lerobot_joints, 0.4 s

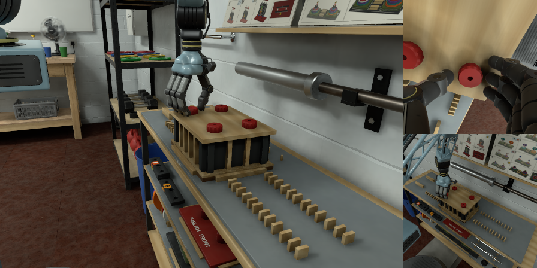R joints 29 43 44 125 -57 34 -133, 592 47 157, 0 2 -100, -98 -18 0, 54, tips 0 -39 176, 30 38 178, 0 38 178, -30 37 178. Torso joints 585. Camera 180 -800 389, 44 83 -33, 88 -47 1
{"j1.pos": 29.2, "j2.pos": 43.4, "j3.pos": 43.6, "j4.pos": 124.8, "j5.pos": -57.5, "j6.pos": 34.3, "j7.pos": -132.9, "grip.pos": 35, "thumb_x.pos": 0.0, "thumb_y.pos": -39.3, "thumb_z.pos": 175.8, "index_x.pos": 30.3, "index_y.pos": 37.9, "index_z.pos": 177.7, "middle_x.pos": 0.0, "middle_y.pos": 37.7, "middle_z.pos": 178.0, "ring_x.pos": -30.3, "ring_y.pos": 37.0, "ring_z.pos": 177.8, "t1.pos": 584.7}

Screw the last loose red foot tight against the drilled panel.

{"j1.pos": 33.3, "j2.pos": 46.8, "j3.pos": 49.3, "j4.pos": 124.5, "j5.pos": -62.0, "j6.pos": 38.8, "j7.pos": -158.4, "grip.pos": 24, "thumb_x.pos": 0.0, "thumb_y.pos": -30.7, "thumb_z.pos": 175.9, "index_x.pos": 30.3, "index_y.pos": 30.1, "index_z.pos": 177.7, "middle_x.pos": 0.0, "middle_y.pos": 28.8, "middle_z.pos": 178.0, "ring_x.pos": -30.3, "ring_y.pos": 29.1, "ring_z.pos": 177.8, "t1.pos": 584.7}
